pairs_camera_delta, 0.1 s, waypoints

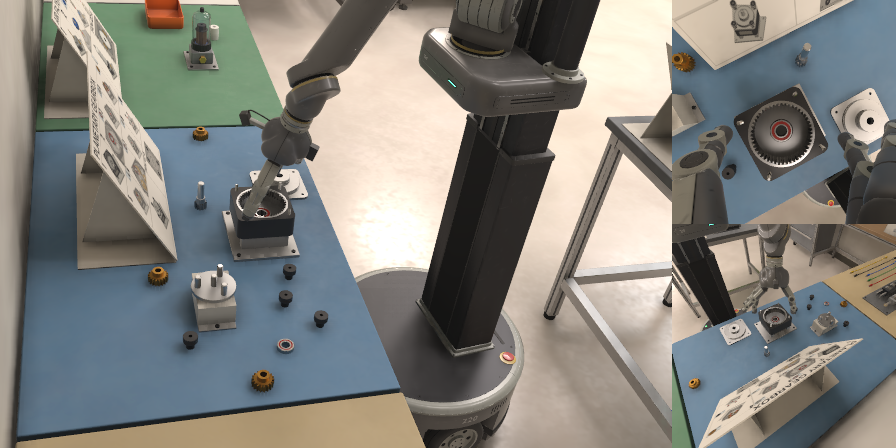R -148 -76 1616, -39 67 63, 27 -58 77, 146, tips 0 -83 178, 30 125 157, 0 86 179, -30 125 157. Base. Camera 1044, 12 -79 -59

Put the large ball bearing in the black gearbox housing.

position x=+0 y=+1 z=+1 rotation rx=-0.2 ry=+0.1 rz=+0.4 grip=+7 thumb thumb_x=+0 thumb_y=-10 thumb_z=-2 index index_x=+0 index_y=+0 index_z=+0 middle middle_x=+0 middle_y=+4 middle_z=+0 ring ring_x=+0 ring_y=-2 ring_z=+1
